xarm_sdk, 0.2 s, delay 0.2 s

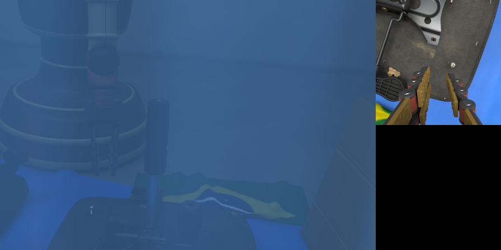R 572 -273 197, 20 -10 -97, -45 -89 0, 26. Camera 1585 -1000 803, -66 66 -36, 69 72 8
arm.set_servo_cartesian([571.6, -273.1, 196.5, -180.0, -13.1, -26.6])
arm.set_gripper_position(165)

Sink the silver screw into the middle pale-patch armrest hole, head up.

arm.set_servo_cartesian([577.7, -312.4, 149.1, -180.0, -15.9, -29.6])
